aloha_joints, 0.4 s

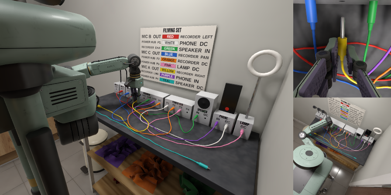R joints -76 100 75 109 -101 -96 -37, 674 153 903, 10 0 -99, 2 -100 1, 13. Torso joints 584. Base. Camera 59 -414 1252, 73 58 -37, 63 -78 3
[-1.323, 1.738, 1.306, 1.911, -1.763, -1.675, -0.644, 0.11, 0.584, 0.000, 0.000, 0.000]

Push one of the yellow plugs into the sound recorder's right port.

[-1.320, 1.739, 1.310, 1.907, -1.760, -1.676, -0.643, 0.00, 0.584, 0.000, 0.000, 0.000]
